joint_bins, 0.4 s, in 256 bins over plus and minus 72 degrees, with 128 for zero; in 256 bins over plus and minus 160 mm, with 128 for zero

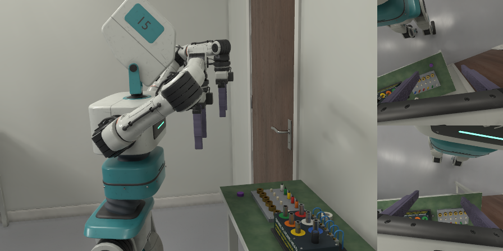R joints 122 26 -82 114 -55 97 -88, 298 -62 309, 0 0 -100, 0 100 0, 128. L joints -21 132 50 108 133 -94 46, 359 255 344, 0 0 -100, 0 100 0, 128. Torso joints 391. Base. Camera 446 -1285 652, -15 96 -23, 99 14 -5

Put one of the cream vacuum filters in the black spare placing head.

128 128 128 128 128 128 128 255 128 128 128 128 128 128 128 255 128 142 130 151
